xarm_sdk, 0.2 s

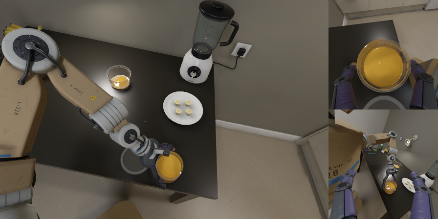R 308 -82 321, -20 96 -19, 91 25 33, 126, tips 0 -74 146, 0 74 147. L 413 180 45, 41 -50 -76, -78 -63 0, 125, tips 0 70 147, 0 -72 147. Camera 256 106 636, 41 40 -82, 81 -58 12
right.set_servo_cartesian([307.5, -81.6, 320.6, 120.0, -67.4, 163.7])
right.set_gripper_position(850)
right.move_thumb(0.0, -74.4, 146.1)
right.move_index(0.0, 73.6, 146.7)
left.set_servo_cartesian([412.7, 180.3, 45.3, -179.8, -40.2, -51.1])
left.set_gripper_position(844)
left.move_thumb(0.0, 69.8, 146.9)
left.move_index(0.0, -71.9, 146.8)

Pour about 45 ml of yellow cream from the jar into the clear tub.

right.set_servo_cartesian([307.2, -81.5, 320.7, 119.9, -67.3, 163.7])
left.set_servo_cartesian([401.5, 193.6, 67.9, -179.9, -40.1, -51.1])
left.set_gripper_position(850)
left.move_thumb(0.0, 74.3, 146.4)
left.move_index(0.0, -73.8, 146.8)
